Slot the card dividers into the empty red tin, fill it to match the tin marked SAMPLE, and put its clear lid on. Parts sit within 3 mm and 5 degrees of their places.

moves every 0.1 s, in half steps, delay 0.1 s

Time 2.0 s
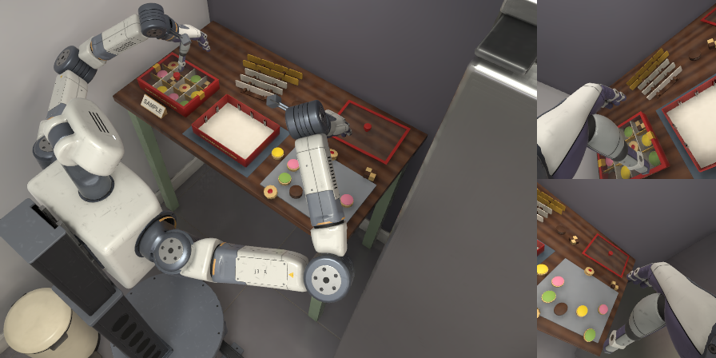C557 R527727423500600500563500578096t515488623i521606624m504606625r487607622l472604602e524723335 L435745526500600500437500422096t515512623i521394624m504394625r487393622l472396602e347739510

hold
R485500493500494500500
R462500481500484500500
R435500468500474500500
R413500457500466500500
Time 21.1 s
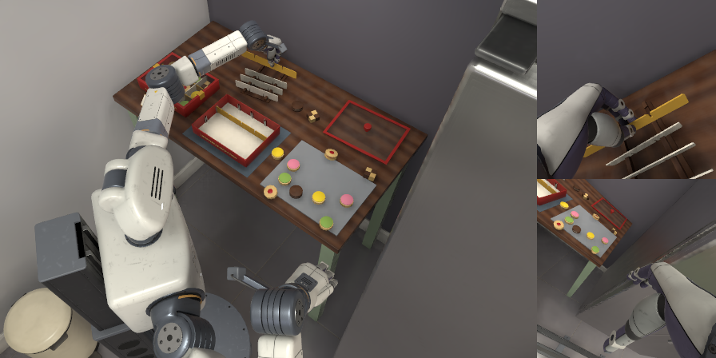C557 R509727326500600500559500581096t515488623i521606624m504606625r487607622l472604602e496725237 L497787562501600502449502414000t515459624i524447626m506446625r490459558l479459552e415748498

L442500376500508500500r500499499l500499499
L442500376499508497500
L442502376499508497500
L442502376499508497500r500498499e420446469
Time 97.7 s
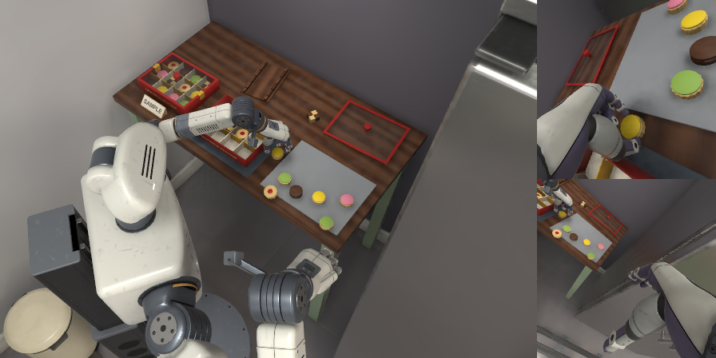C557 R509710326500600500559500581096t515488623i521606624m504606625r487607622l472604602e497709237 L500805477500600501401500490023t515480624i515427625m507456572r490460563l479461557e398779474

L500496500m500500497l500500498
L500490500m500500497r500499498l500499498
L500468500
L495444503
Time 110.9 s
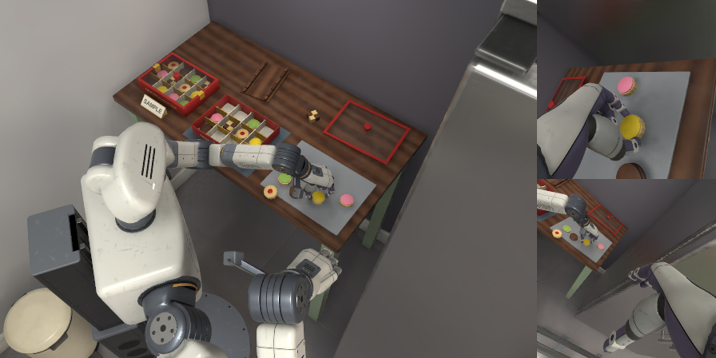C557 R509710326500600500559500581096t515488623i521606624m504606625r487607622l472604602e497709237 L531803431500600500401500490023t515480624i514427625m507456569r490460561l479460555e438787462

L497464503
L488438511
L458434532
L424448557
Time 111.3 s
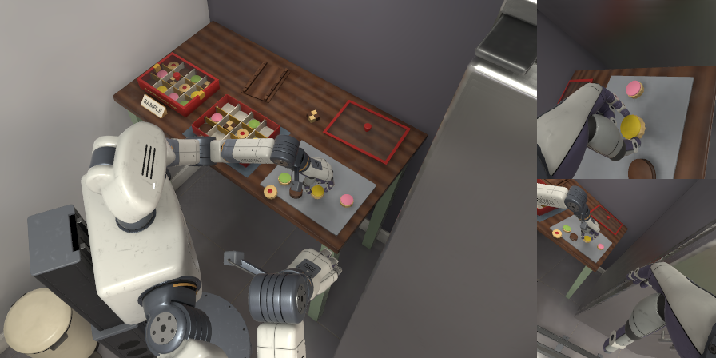C557 R509710326500600500559500581096t515488623i521606624m504606625r487607622l472604602e497709237 L529794433500600500401500490023t515480624i515427625m507456566r490459559l479459553e440785463

L402472573
L394490579
L394498579
L397500577e357452539
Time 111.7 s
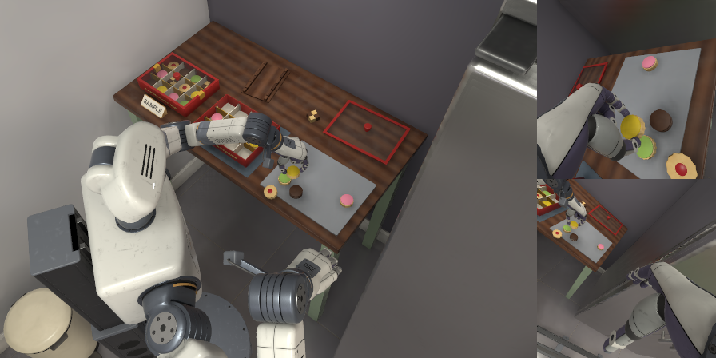C557 R509710326500600500559500581096t515488623i521606624m504606625r487607622l472604602e497709237 L509789449500600500401500490023t515480624i515427625m507456566r490459559l479459553e421780474

L399500576e355448526
L402500573e363450505
L403500571e372466481
L400500574e382488455
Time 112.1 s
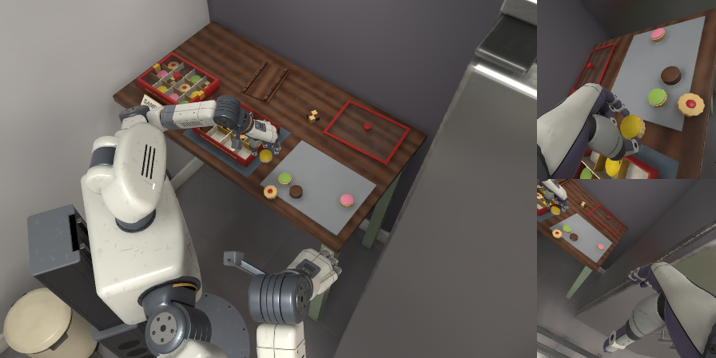C557 R509710326500600500559500581096t515488623i521606624m504606625r487607622l472604602e497709237 L488789465500600500400500490023t515480624i515427625m507456566r490459559l479459553e391770480

L397500577
L395500581
L395502581t502494499
L393504581
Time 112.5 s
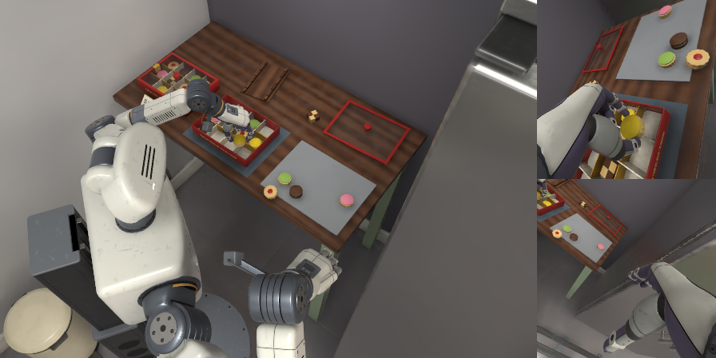C557 R509710326500600500559500581096t515488623i521606624m504606625r487607622l472604602e497709237 L467789481500600500400500490023t515480624i515427625m507456566r490459559l479459553e369769468

L411510565
L436520546
L466518527
L488510511
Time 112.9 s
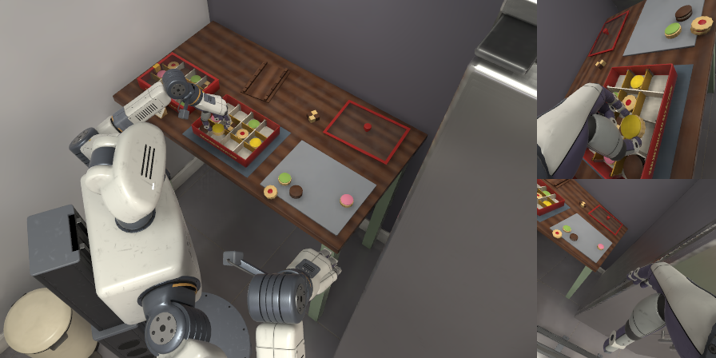C557 R509710326500600500559500581096t515488623i521606624m504606625r487607622l472604602e497709237 L450791493500600500401500490023t516480624i515428625m507456566r490459559l479459553e359771457

L499502502
Lt499493499
L500500500
L500510500
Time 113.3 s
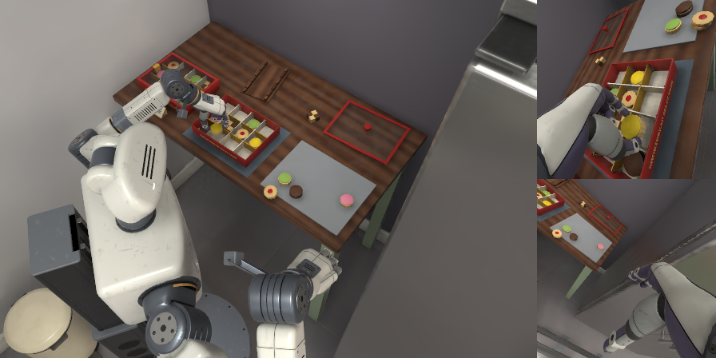C557 R509710326500600500559500581096t515488623i521606624m504606625r487607622l472604602e497709237 L449792494500600500401500490023t516480624i515427625m507456566r490459559l479459553e359771456

L500522500
L500530500
L500532500
L500522500
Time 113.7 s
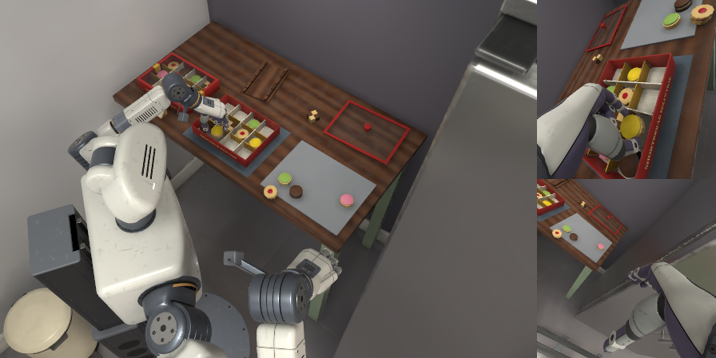C557 R509710326500600500559500581096t515488623i521606624m504606625r487607622l472604602e497709237 L449796494500600500401500490023t515480624i515427625m507456566r490459559l479459553e358772455

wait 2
Lt501494499
L500498500t500497500i500503500
L500494500t500501500i500499500
L503486499t500503500i500497500
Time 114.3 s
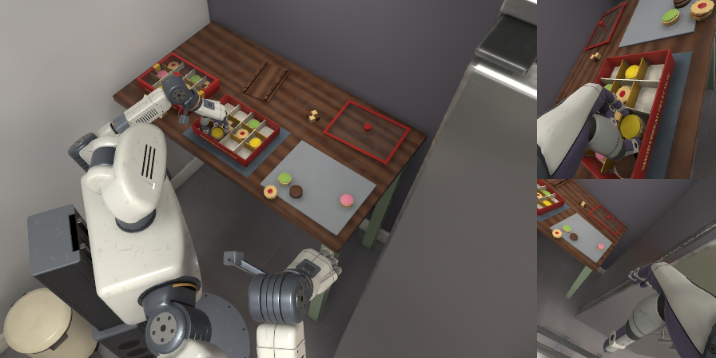C557 R509710326500600500559500581096t515488623i521606624m504606625r487607622l472604602e497709237 L449798494500600500401500490023t515480624i515427625m507456566r490459559l479459553e358773454

L515470488500504500500t500504500i500496500
L530456474500508500500
L553464454500512500500i500497500m500500503r500500502l500500502
L571482439500516500500m500500506r500502503
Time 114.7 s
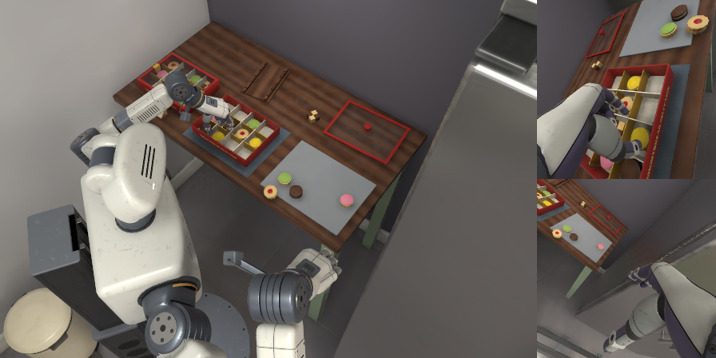C557 R509710326500600500559500581096t515488623i521606624m504606625r487607622l472604602e497709237 L453792490500600500400500494030t515484624i515423626m507456566r490459559l479459554e360771457

L581492432500518500500i500499500r500502503
L582498430500518500500m499500504r500501503l500500502
L583500428499518497500m499500503
L582500430499518497500r500500502l500500502
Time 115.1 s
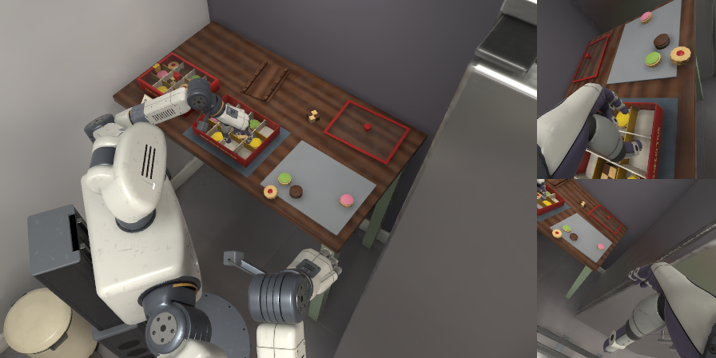C557 R509710326500600500559500581096t515488623i521606624m504606625r487607622l472604602e497709237 L470790476499600501400499507031t515485624i515422626m506456573r490461563l478459556e368768469

L583498428498518499500m500500501
L583500428500518500500r500499501
L583500428501516498500r500499501l501502502e598498543
L582500430499516497500r500499501l500501501e606530516
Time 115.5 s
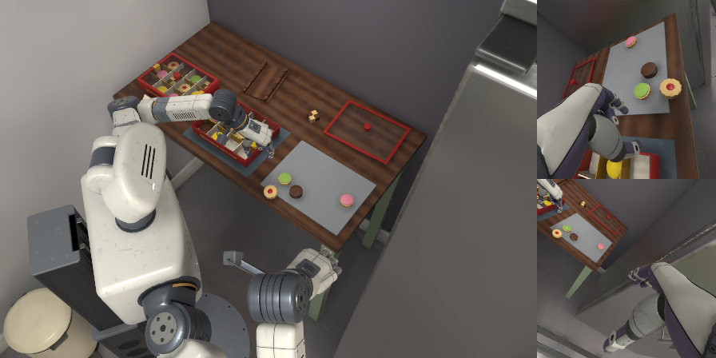C557 R509710326500600500559500581096t515488623i521606624m504606625r487607622l472604602e497709237 L487790460499600501402499519031t515485624i515422626m506456574r490460565l478459558e384763482

L583500428499518497500l500501501e615548496
L583500428499518497500e615552483
L582510430498518499500
L576522435498518499500
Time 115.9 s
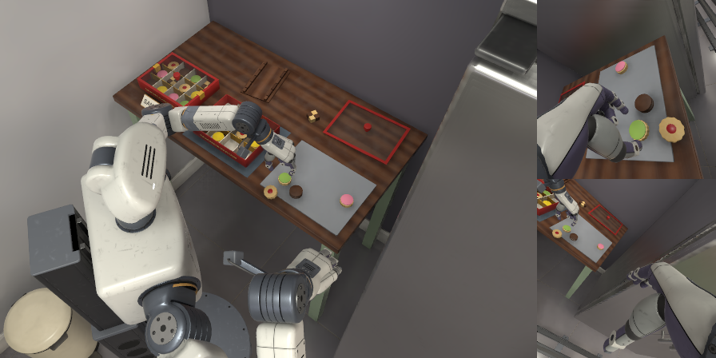C557 R509710326500600500559500581096t515488623i521606624m504606625r487607622l472604602e497709238 L504790445500600500405500532031t515485624i515422626m506456574r490460566l478461559e408771483

L551542454501516498500
L524554478501510498500
L506540494
hold
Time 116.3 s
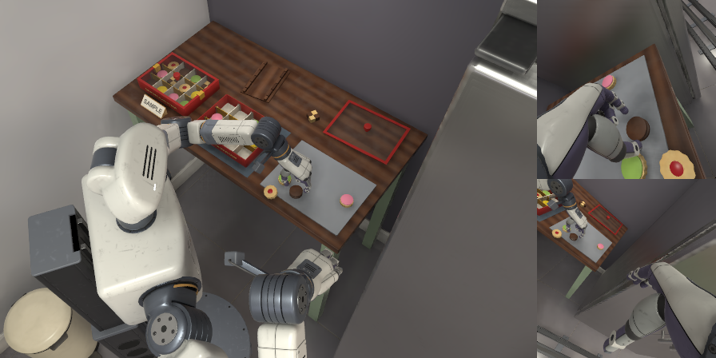C557 R509710326500600500559500581096t515488623i521606624m504606625r487607622l472604602e497709238 L514799437500600500409500541031t515485624i515422626m506456574r490460566l478461559e421778477

hold
L500500500500502500500
L500500500
L499500502500500500500
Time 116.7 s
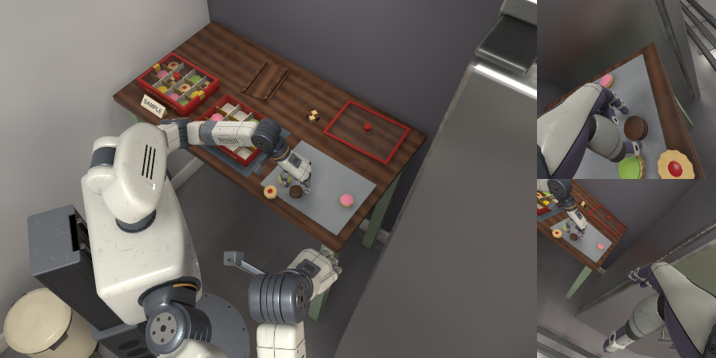C557 R509710326500600500559500581096t515488623i521606624m504606625r487607622l472604602e497709238 L514800437500600500409500541031t515485624i515422626m506456574r490460566l478461559e420779476

hold
hold
L500512500t500495500i500505500
L501524498
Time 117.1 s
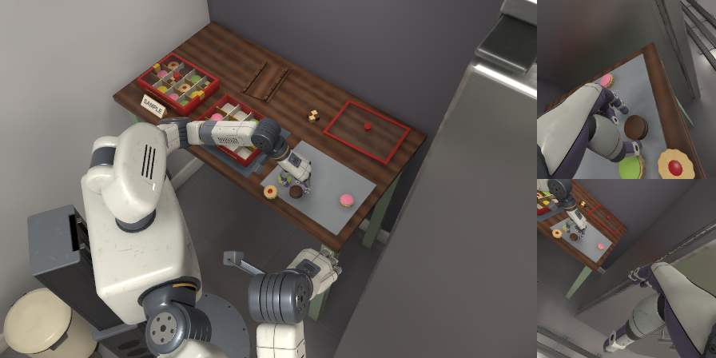C557 R509710326500600500559500581096t515488623i521606624m504606625r487607622l472604602e497709237 L514800437500600500409500541030t515485624i515422626m506456574r490460566l478461559e420778477

L501520498t500495500i500505500
Lt500496500i500506500
Lt500500499i500501500
Lt500496499i500505499m500500499r500500499
Lt501494499i501506499m500500497r500500497l501500497
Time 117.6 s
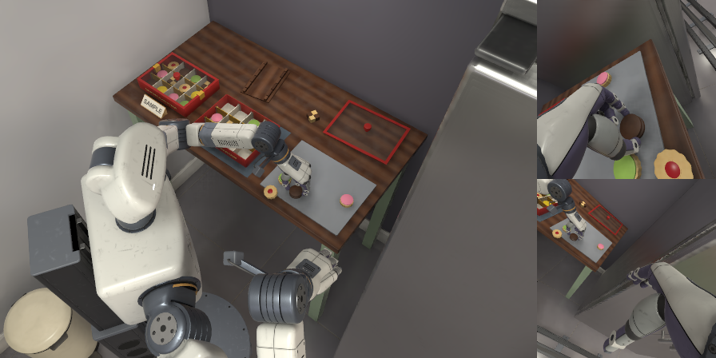C557 R509710326500600500559500581096t515488623i521606624m504606625r487607622l472604602e497709237 L514803437500600500409500541024t515481624i515426626m506457574r490460566l478461559e419779476

Li501506499
L500496500m500500497r500500497
L499490502t500494499m500500497r500500497l500499498
L498462506500496500500m500500497
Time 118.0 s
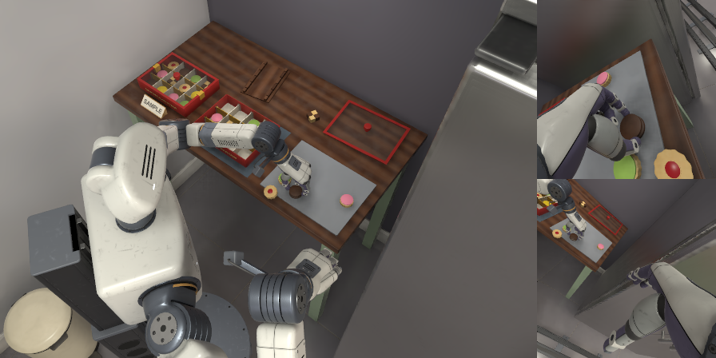C557 R509710326500600500559500581096t515488623i521606624m504606625r487607622l472604602e497709237 L514803437500600500409500541023t515480624i515427625m506456571r490460563l479461557e419779476

L491438516500492500500
L471434549500488500500i500506499m500499498r500499498l500499498
L451450585500482500500
L437472608499480502500e406446536
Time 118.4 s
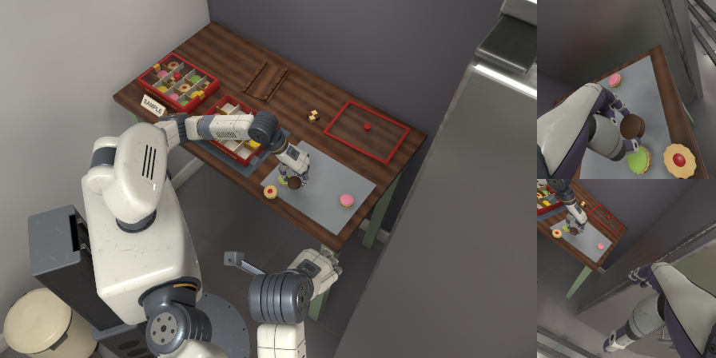C557 R509710326500600500559500581096t515488623i521606624m504606625r487607622l472604602e497709237 L512794440501600500407501538023t515480624i515427625m506456568r490460561l479460555e418775480

L430488616499480502500e392442528
L432500617500480500500e391442517
L431500618502478501500e399450505
L432500617502478501500e415472489
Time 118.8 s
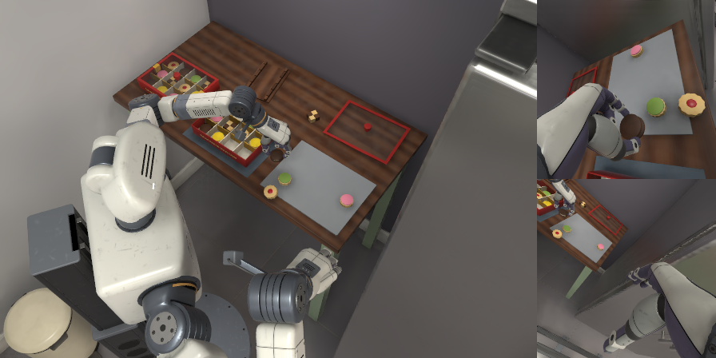C557 R509710326500600500559500581096t515488623i521606624m504606625r487607622l472604602e497709237 L498789466500600500402500522024t515480624i515427625m506455567r490459559l478459553e397763486

L434500617500480500500e432496477
L431502618500480500500
L432500617499478502500
L433502615501478503500
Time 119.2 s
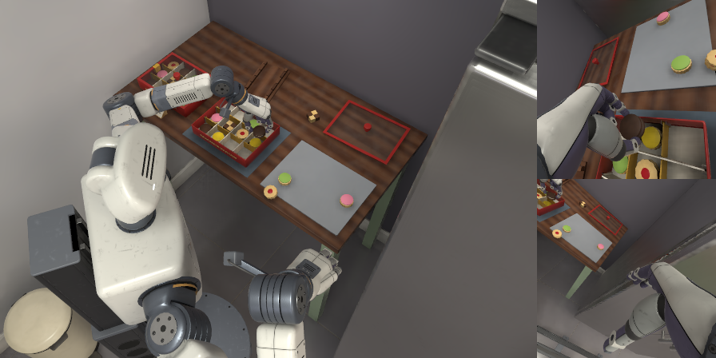C557 R509710326500600500559500581096t515488623i521606624m504606625r487607622l472604602e497709237 L483789491501600500400501507024t515480624i515427625m506455567r490459559l478459553e381760482

L436504612502480501500
L447514590502484501500
L465520562500488500500
L481516532
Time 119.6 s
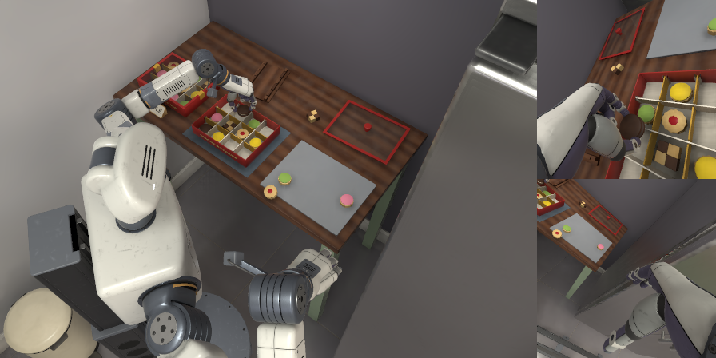C557 R509710326500600500559500581096t515488623i521606624m504606625r487607622l472604602e497709237 L470790513501600500400501493023t515480624i515427625m506455567r490459559l478459553e376763478

hold
hold
hold
L501514498
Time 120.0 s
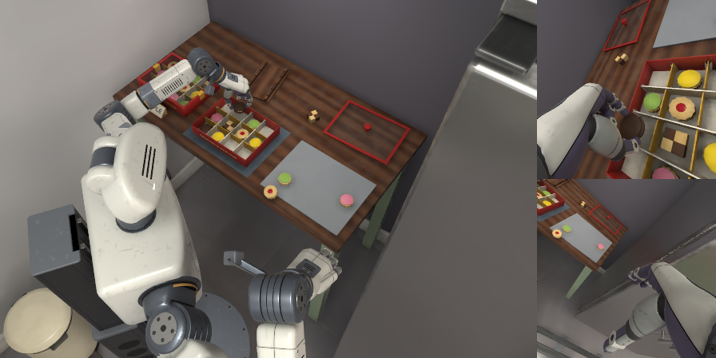C557 R509710326500600500559500581096t515488623i521606624m504606625r487607622l472604602e497709238 L468792517501600500400501490023t515480624i515427625m506455567r490459559l478459553e376764477

L500530500
L500536500
L500534500
L500520500
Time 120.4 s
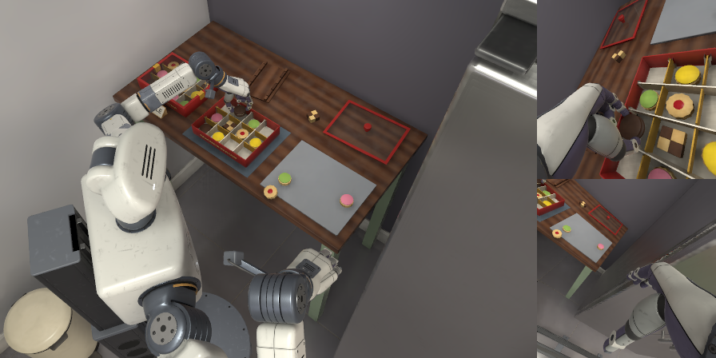C557 R509710326500600500559500581096t515488623i521606624m504606625r487607622l472604602e497709238 L468797517500600500400500490023t515480624i515427625m506455567r490459559l478459553e376766476

hold
hold
hold
Lt500497500i501503500
L500498500t500499500i500501500
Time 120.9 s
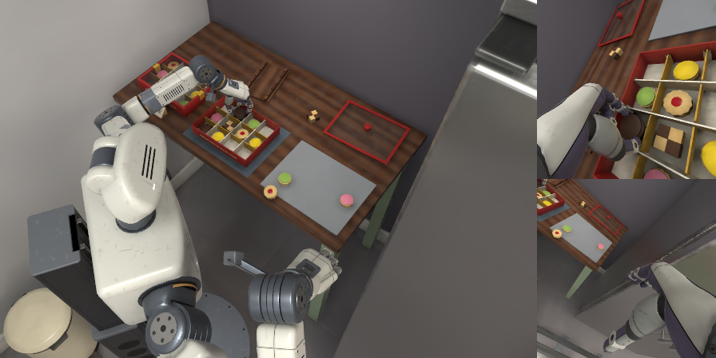C557 R509710326500600500559500581096t515488623i521606624m504606625r487607622l472604602e497709238 L468799517500600500400500490023t515480624i515427625m506455567r490459559l478459553e375766475

L500494500t500502500i500498500
L501486496t500504500i500496500
L509468484500508500500t500504500
L520452466500518500500t500502500i500497500m500500502r500500501l500501501
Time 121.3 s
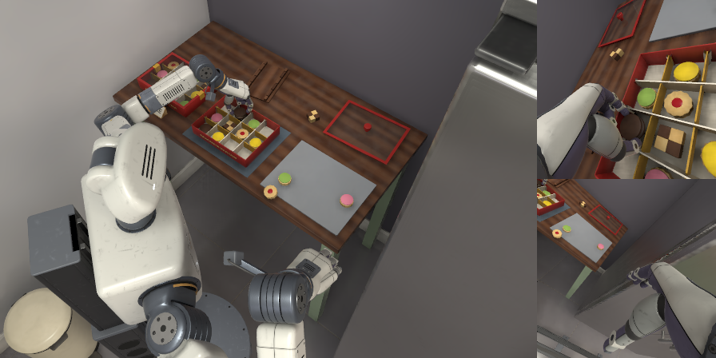C557 R509710326500600500559500581096t515488623i521606624m504606625r487607622l472604602e497709238 L468798517501600500400501490027t515482624i515425626m506455567r490459559l478459553e375766476

L539458433500530500500m500501504r500501503
L558478401499542502500m500501505r500502503l500500502
L566492383499548502500m500501504r500502503l500500502e531470533
L567498381499548502500m500500503r500500502
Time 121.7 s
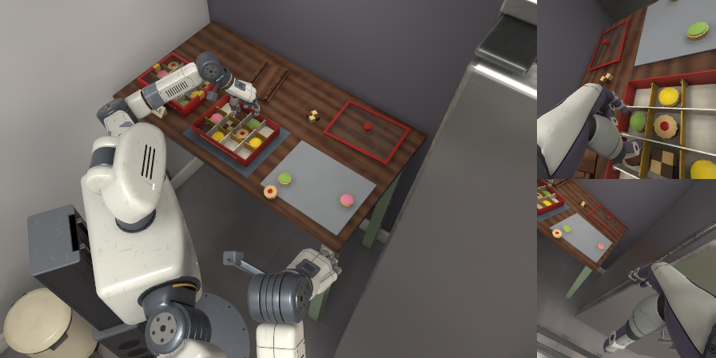C557 R509710326500600500559500581096t515488623i521606624m504606625r487607622l472604602e497709238 L476790503500600500401500511030t515484624i515422626m506456571r491460562l478460555e379762480

L567500381500550500500r500500502l500500502
L569500382498550499500e571484534
L569500382498550499500m500500501r500499502l501501503e588512521
L568504383498548499500e604542503
